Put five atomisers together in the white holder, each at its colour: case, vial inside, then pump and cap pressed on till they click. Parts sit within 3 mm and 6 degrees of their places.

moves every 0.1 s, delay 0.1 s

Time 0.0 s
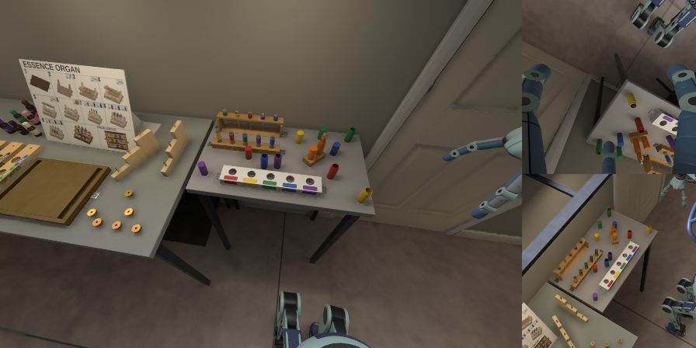C554 R616586308499600500401499515142t500418647i571541647m429541647e560509244

hold
B502502501
B508507505
B516514511
B524522516
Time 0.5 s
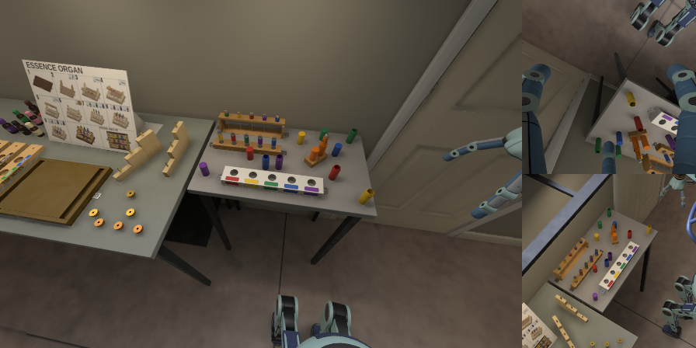C554 R616586309499600500401499515142t500418647i571541647m429541647e560509245

B530527520
B534531522
B537534524
B537534525
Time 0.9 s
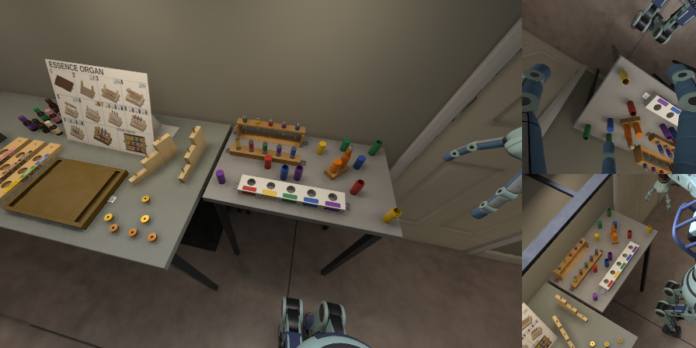C554 R616586308499600500401499515142t500418647i571541647m429541647e560509244

B536534525
B533531523
B530527520
B524521516
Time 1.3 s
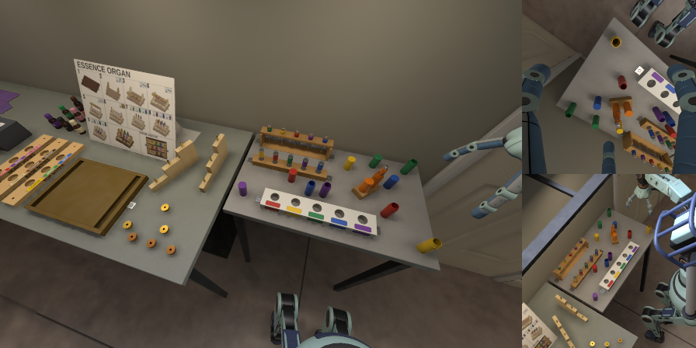C554 R616585308499600500401499515142t500418647i571541647m429541647e561508244

B517515511
B508508506
hold
hold
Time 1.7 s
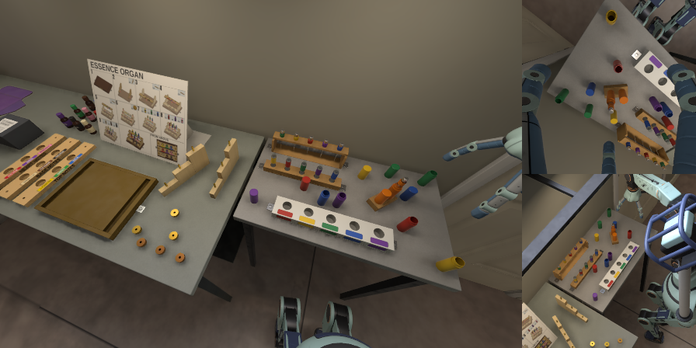C554 R616585308499600500401499515142t500418647i571541647m429541647e561508244

hold
hold
hold
hold
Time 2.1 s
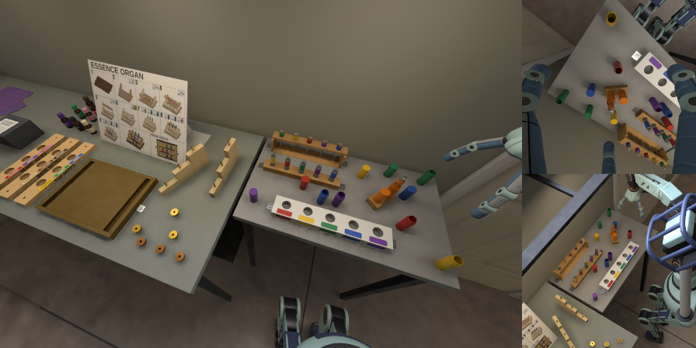C554 R616586308499600500401499515142t500418647i571541647m429541647e560509244

hold
R496509501t500512500i490494500m510494500
R492519501
R491525501t500511500i491495500m509495500
R491527501t500507499i491495499m509495499
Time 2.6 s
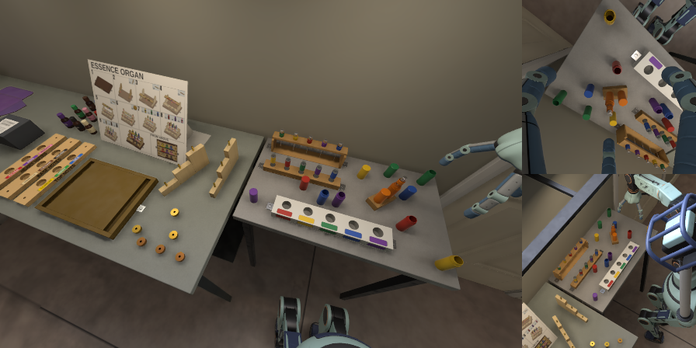C554 R614591309499600500401499515126t500429647i562535647m438535647e560509244

R492527501t500506500i491495500m509495500
R493527501t500505500i491495500m509495500
R493528501t500506500i490494500m510494500
R494529500t500507500i490494500m510494500
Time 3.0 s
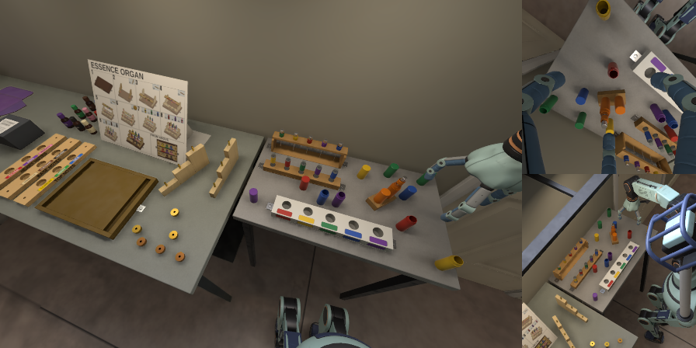C554 R611603309499600500401499515107t500436647i552530647m448530647e561509246

R495528500t500508500i490494500m510494500
R496528500t500508500i490494500m510494500
R497525500t500508500i490494500m510494500
R499520500t500508500i490494500m510494500
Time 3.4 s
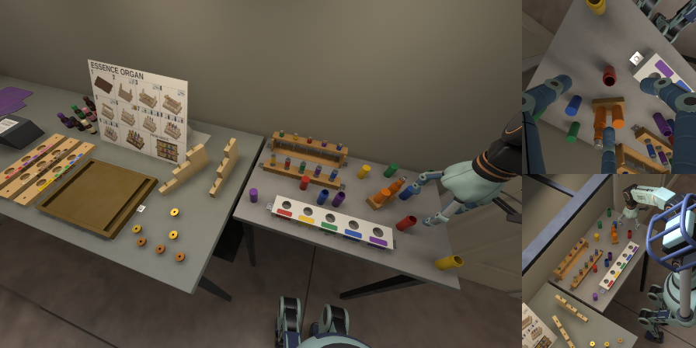C554 R608615309499600500401499515082t500445647i540523647m460523647e564510250

R500512500t500508500i489494500m511494500
Rt500511500i489494500m511494500
Rt500512500i495497500m505497500
Rt500512500i495497500m505497500
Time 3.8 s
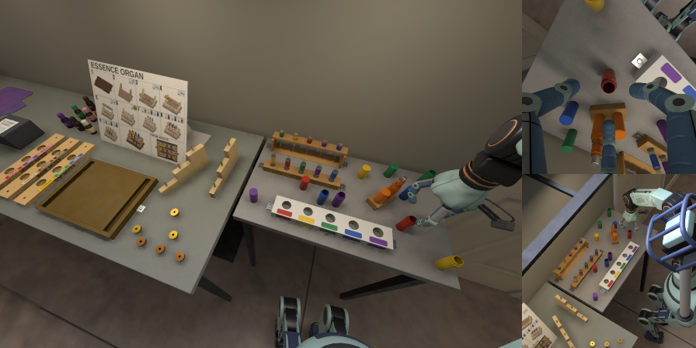C554 R608620309499600500401499515057t500456647i528516647m472516647e564511251

Rt500512500i497498500m503498500
Rt500502499i495497498m505497498
Rt500513496i481489492m519489492
Rt500503500i499500500m501500500
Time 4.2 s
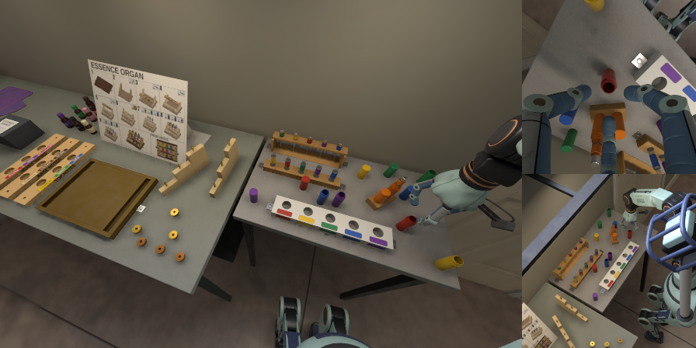C554 R608620309499600500401499515042t500467646i524514646m476514646e564511251

R500501500t500507498i494497498m506497498
R500503500t500499502i509505504m491505504
R500505500
R500506500
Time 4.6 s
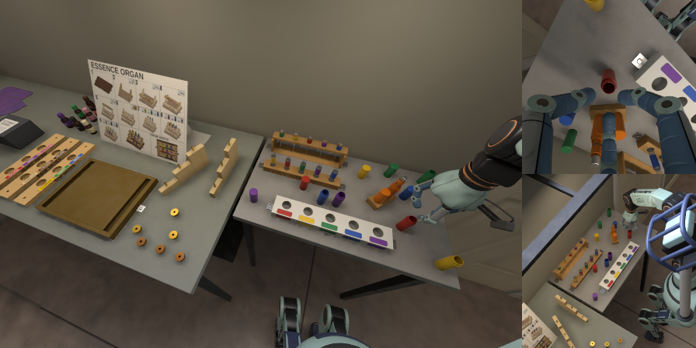C554 R608620309499600500401499515032t500473646i520511645m480511645e565511251

R500506500
R500506500
R500512500
R500519501
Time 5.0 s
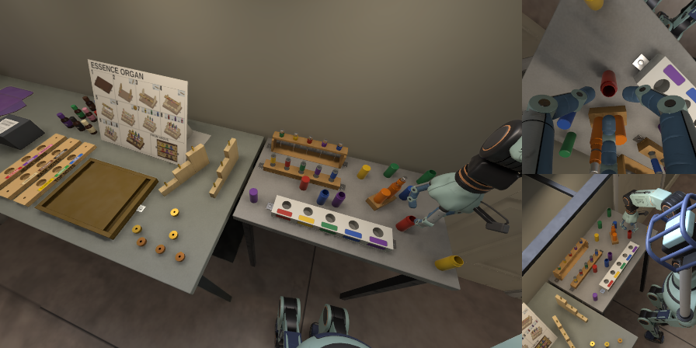C554 R608623309499600500401499515039t500472647i524514647m476514647e566512253

R500521501
R500519500
R499515499
R499511500
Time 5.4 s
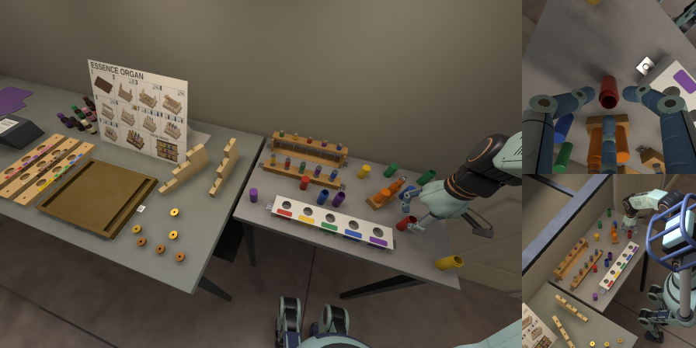C554 R608632309499600500401499516039t500472647i524514647m476514647e569514257

R500507500
R500505500
hold
hold
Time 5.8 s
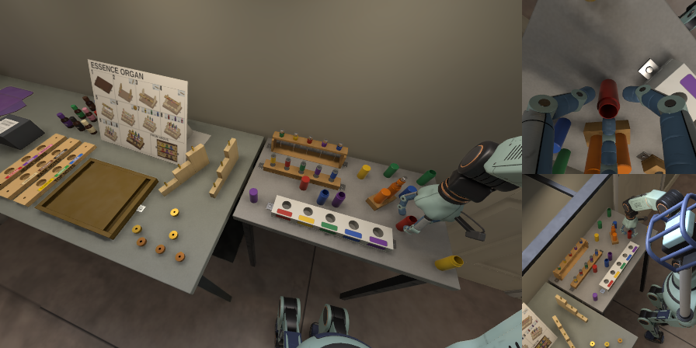C554 R608635309499600500401499515039t500472647i524514647m476514647e569514258

Rt500503500i497499500m503499500
Rt500505500i495497500m505497500
Rt500505500
Rt500505500i495497500m505497500
Rt500505500i495497500m505497500
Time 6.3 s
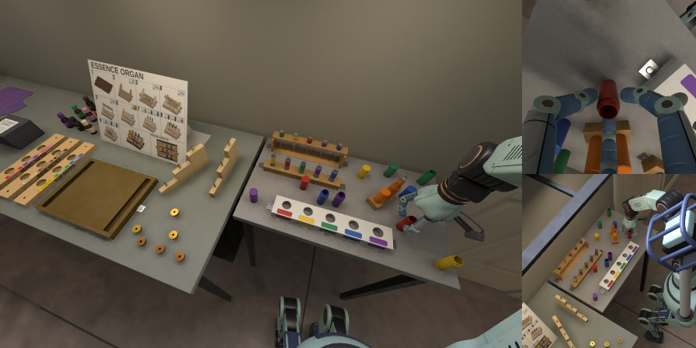C554 R608635309499600500401499515029t500477647i520511647m480511647e569514258

Rt500503499i496498498m504498498
Rt500507497i491495495m509495495
Rt500511495i486492492m514492492
Rt500512495i485492493m515491493
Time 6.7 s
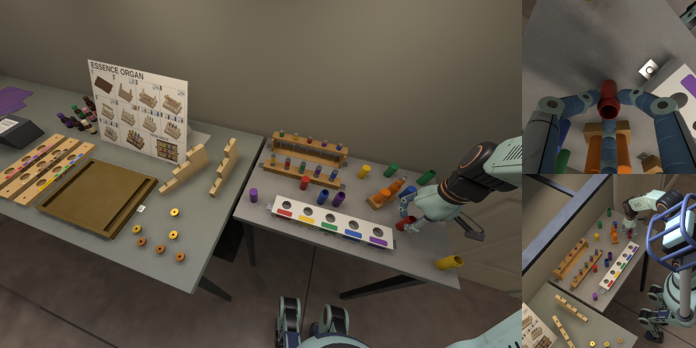C554 R608635309499600500401499515023t500480646i517509646m483510646e569514258

R500494500i486492493m514492493
R499485500
R489479502
R475478505
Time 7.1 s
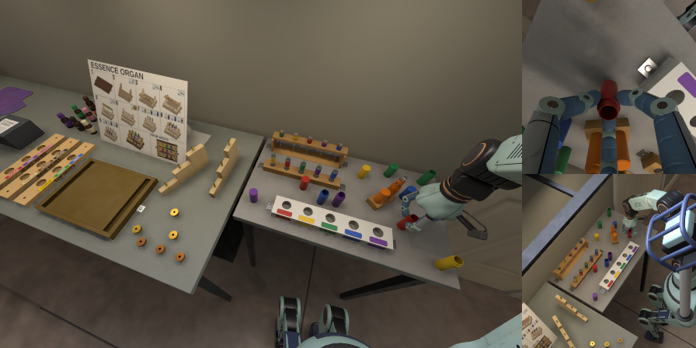C554 R608631309499600500401499516021t500481646i516509646m484509646e567513255

R463480507
R454484508
R450488508
R449491509
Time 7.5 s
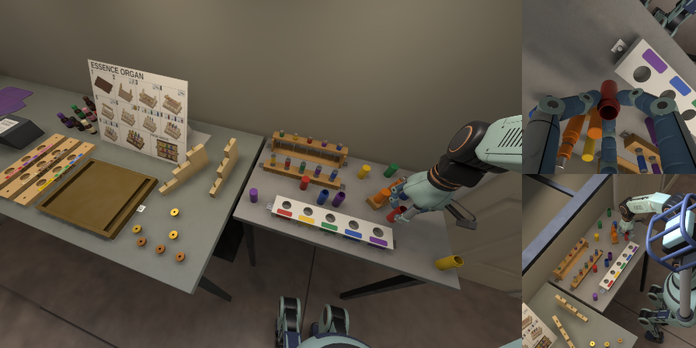C554 R591623312500600500401500515021t500481646i516509646m484509646e559510248

R449494509
R448496510
R448497510
R449497510
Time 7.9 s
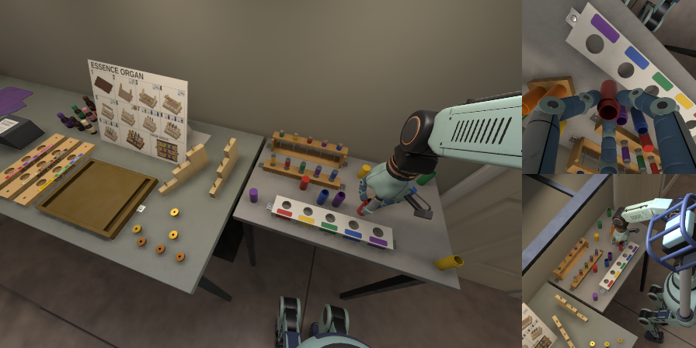C554 R569620316500600499401500515021t500481646i516509646m484509646e556509245

R448498510
R449500509
R448501509
R448502510
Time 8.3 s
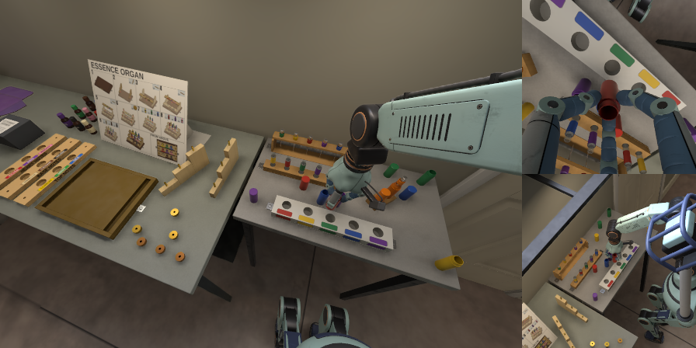C554 R546619319501600499401501515021t500481646i516509646m484509646e554509248

R450503509
R453504509
R462506507
R473508505
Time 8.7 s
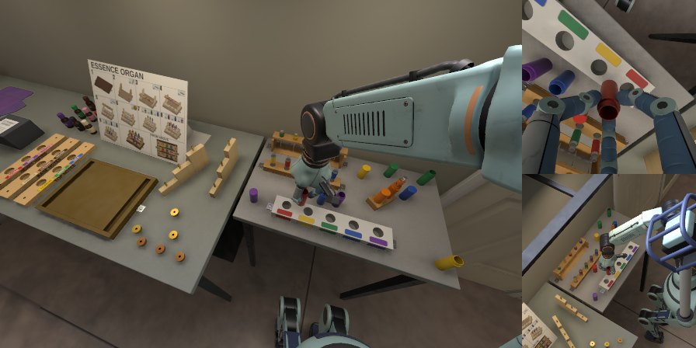C554 R525621323501600499401501516021t500481646i516509646m484509646e550512255

R486506503
hold
hold
hold
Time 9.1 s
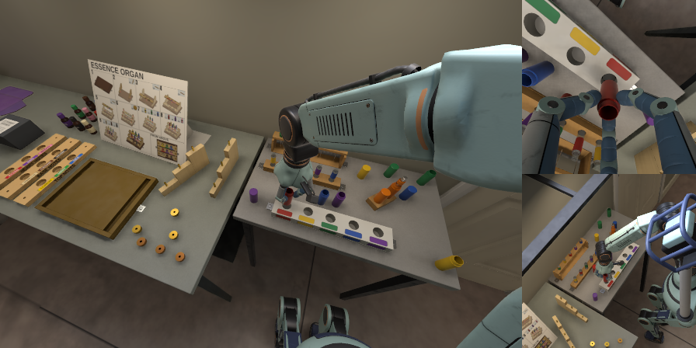C554 R520623324500600499401500516021t500481646i516509646m484509646e548513257

R501505498t500511495i487491494
R501510497
R501511498500500499500
R500509500
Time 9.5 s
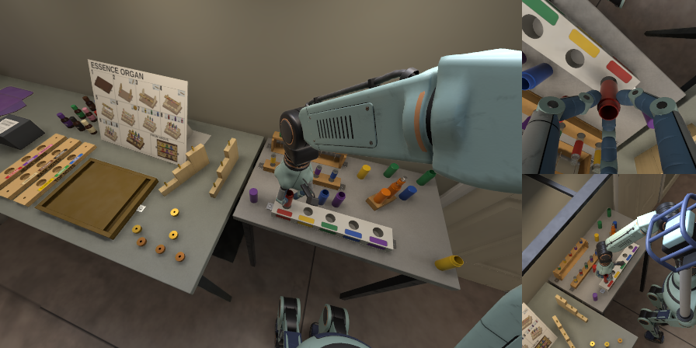C554 R521625323500600499401500516021t500481646i516509646m484509646e548513258

R499511500
R500512500
R500512500
R500511500
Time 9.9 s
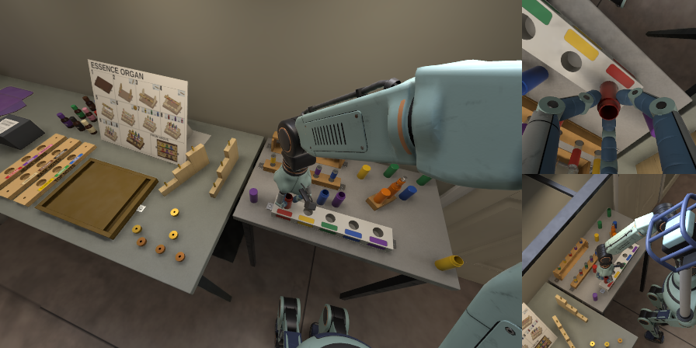C554 R521630323501600499401501516021t500481646i516509647m484509646e547514261

R500509500
R500506500
hold
hold
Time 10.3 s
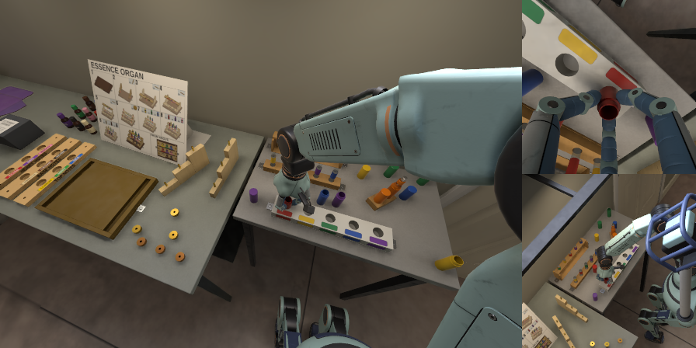C554 R521633323501600499401501516021t500481646i516509646m484509646e546515262

Rt500508496i490494494m510494495
Rt500503499i496498499m504498499
Rt500499500i501500500m499501500
Rt500497500i503502500m497502500
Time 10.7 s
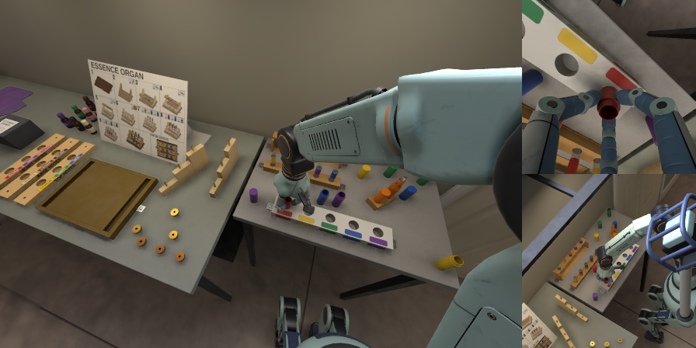C554 R520633323501600499401501516023t500480646i517510647m483510647e546515262

Rt500495500i504502500m496502500
Rt500492500i508505500m493504500
Rt500494500i506504500m495503500
Rt500497500i504502500
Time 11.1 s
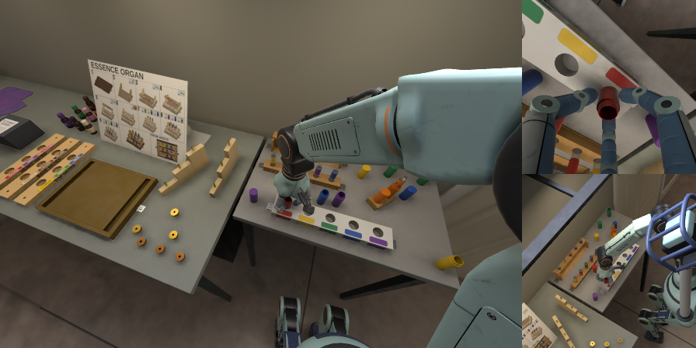C554 R520633323501600499401501516037t500473646i523513647m477513646e546515262

R500498500
R500489500
R501480500
R504479498
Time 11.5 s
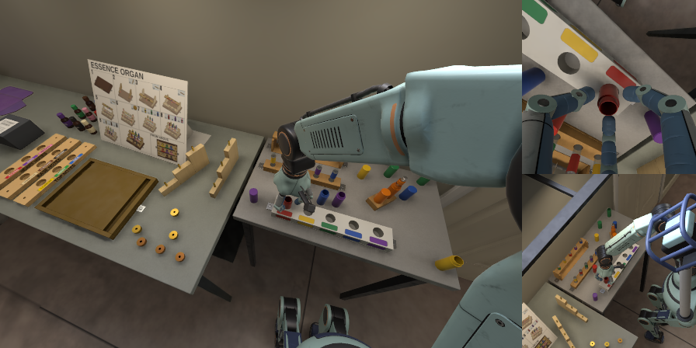C554 R521629323501600500401501516039t500472646i524514647m476514646e547514260

R510482496
R523487491
R536490486
R545493482
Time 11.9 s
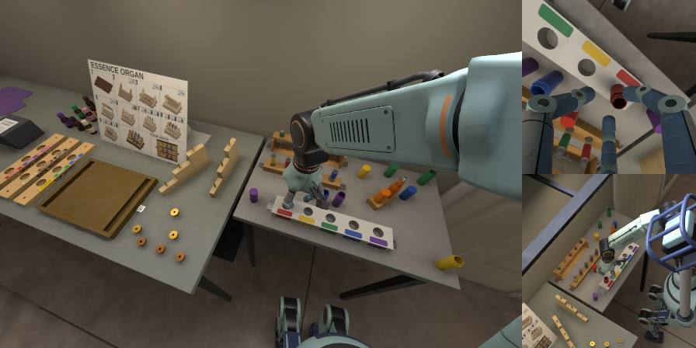C554 R530623319500600500401500515039t500472646i524514647m476514646e552511252

R550495479
R552496478
R553497478
R553498479
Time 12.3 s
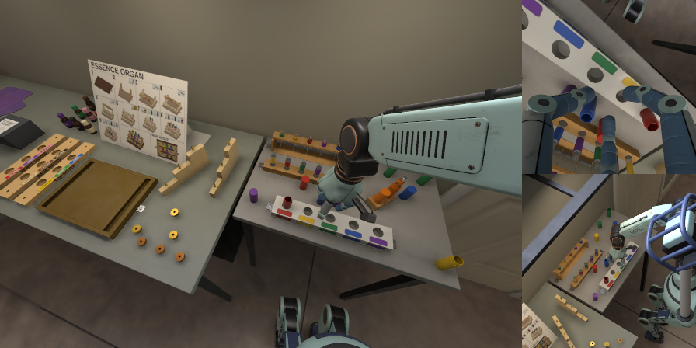C554 R552621311499600500401500516039t500472646i524514647m476514646e555507240

R552499479
R553499479
R552500479
R552501479
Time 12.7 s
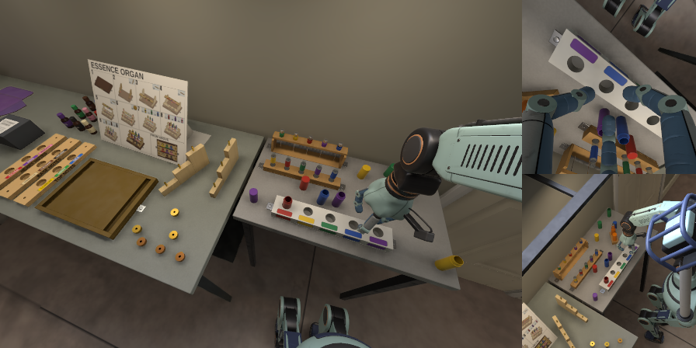C554 R574621302499600500401499515039t500472646i524514647m476514646e554507235

R553501478499500500500
R554502478
R553502479
R552503479
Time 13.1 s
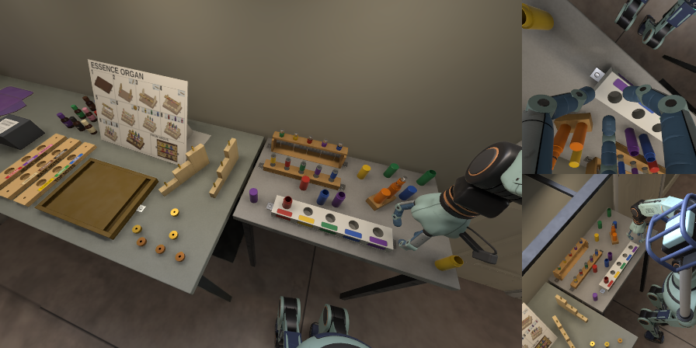C554 R597621293498600500401498515039t500472646i524514647m476514646e555507238

R551505479
R551506480
R547507481
R536509485
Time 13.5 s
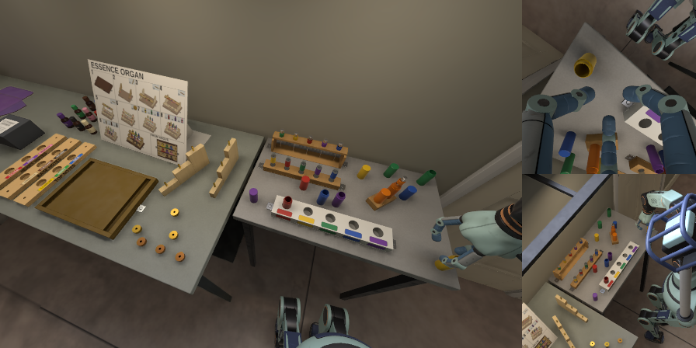C554 R618623284498600500401498515039t500472646i524514647m476514646e563509244

R523509491
R512506496
hold
R500501500
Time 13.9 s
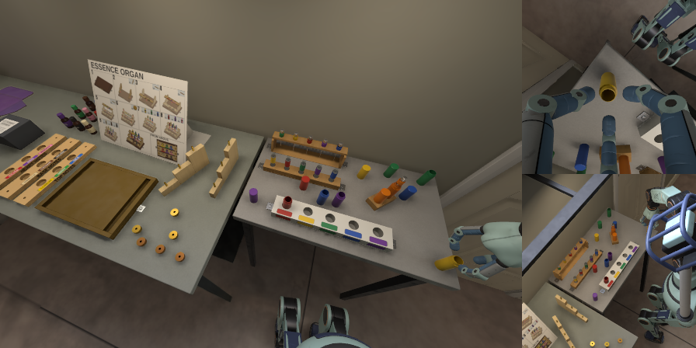C554 R625626282499600500401499515039t500472646i524514647m476514646e567510246

hold
R500502500
R500508500
R500515500
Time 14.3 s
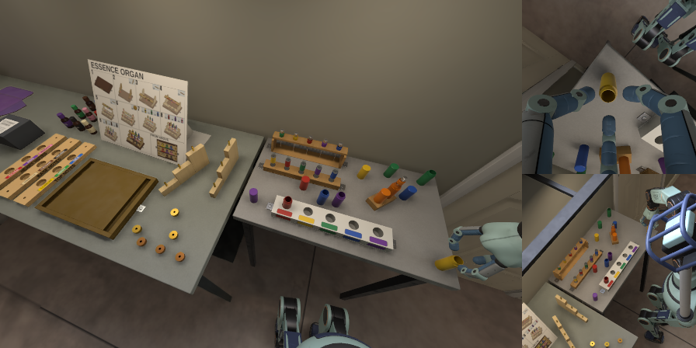C554 R625627282499600500401499515039t500472646i524514647m476514646e568510247

R501517500
R501517500
R500512500
R499507500
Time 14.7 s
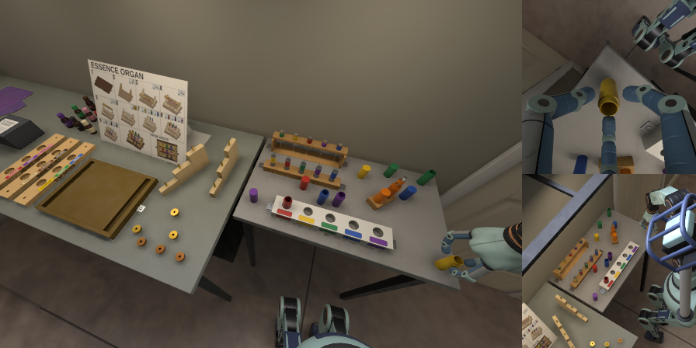C554 R625634282499600500401499515039t500472646i524514647m476514646e571512250

hold
hold
Rt500505500i495498500m505497500
Rt500510500m508495500
Rt500504500i495498500m504498500
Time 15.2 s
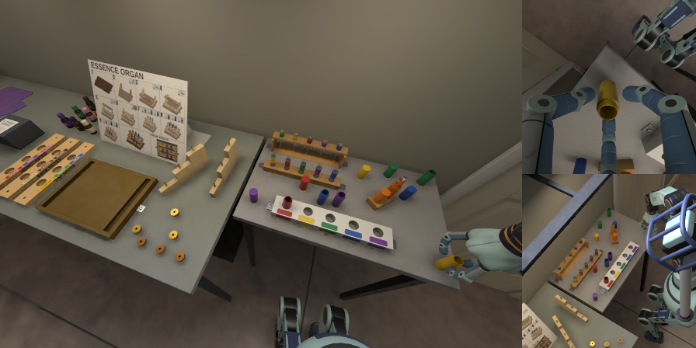C554 R625635282499600500401499515035t500475646i523513647m478513646e572512250

Rt500504500i495497500m504498500
Rt500503500i496497500m503498500
Rt500505499i495497498m506497498
Rt500509497i490494495m511494495
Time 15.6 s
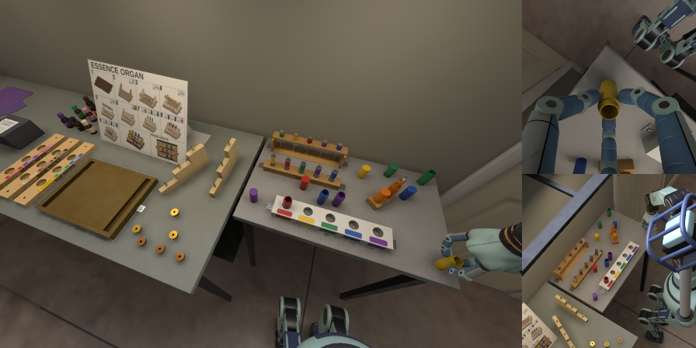C554 R625635282499600500401499515024t500480647i518510647m482510647e572512250

Rt500511495i486492492m515492492
R500499501m514492492
R499492501
R496484502t500510495m513492493
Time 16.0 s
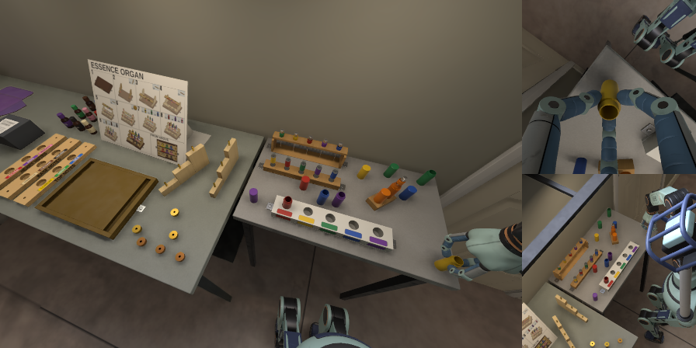C554 R625634282499600500401499515021t500481646i517510646m484509646e571512249

R485481506
R472481512
R460484517
R454487520
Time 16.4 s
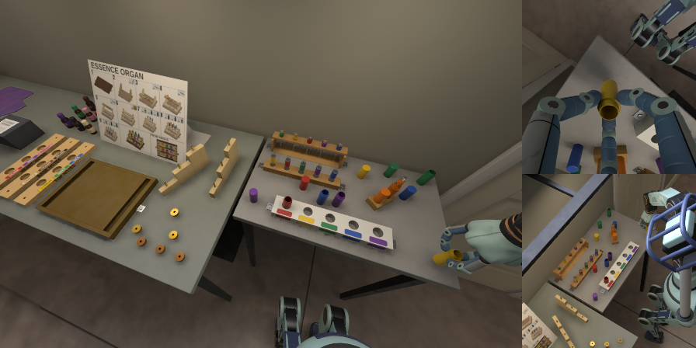C554 R616626286500600500401500515021t500481646i517510646m484509646e561509244

R450490521
R450493521
R450494522
R449495522
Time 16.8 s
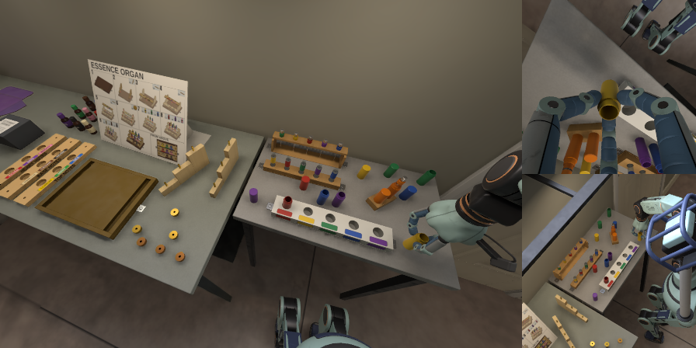C554 R594622295500600499401500515021t500481646i517510646m484509646e555507237

R449496521
R449497522
R450497522
R449498522
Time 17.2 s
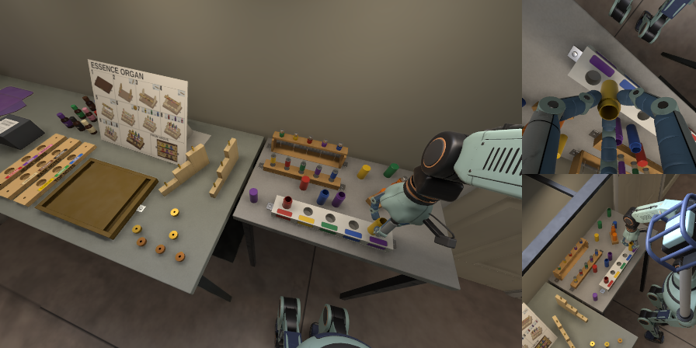C554 R572620303500600499401500515021t500481646i517510646m484509646e555507236

R448499522501500502500
R449501522
R450502522
R454504519
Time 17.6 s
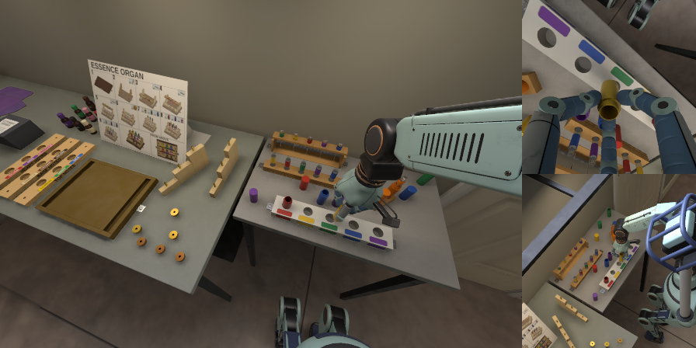C554 R550620312500600499401500515021t500481646i517510646m484509646e555508243

R465506515
R477507510
R488504506
hold
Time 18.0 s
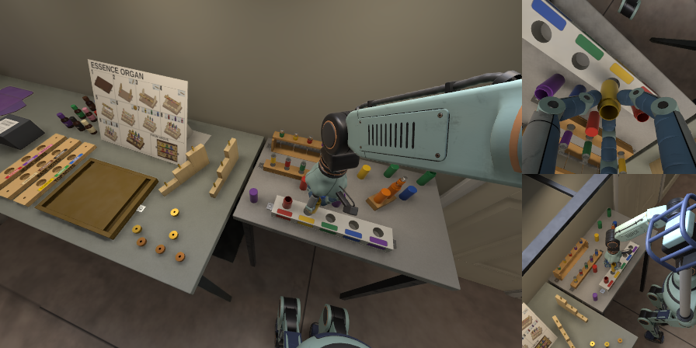C554 R537622318499600499401500516021t500481646i517510646m484509646e553510249

hold
hold
hold
R500506500500500499500
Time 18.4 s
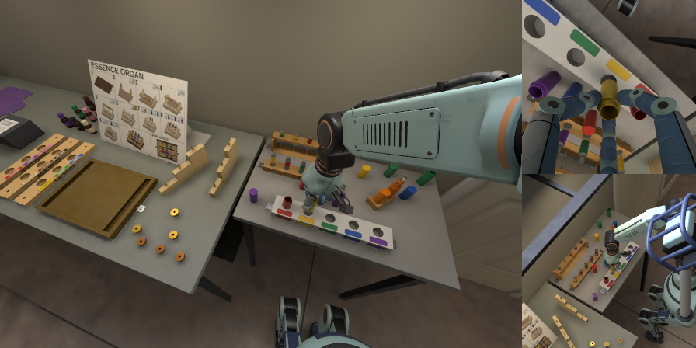C554 R537622318499600500401499515021t500481646i517510646m484509646e553510249

R500512500500500498500
R500512500
R500510500
R501510500t500511495i488493494m513493493
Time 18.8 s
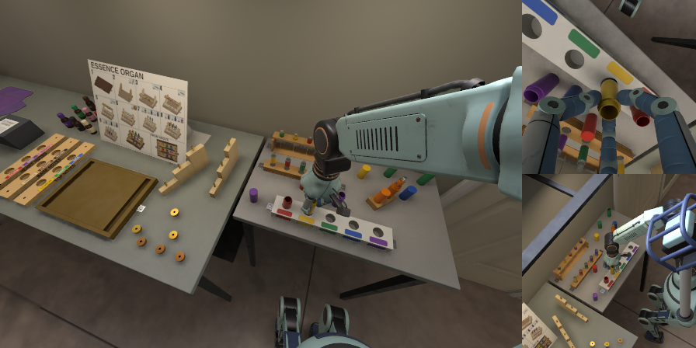C554 R537627318501600499401501515021t500481646i517510646m484509646e553511252

R500512500
R500513500
R500511500
R500508500
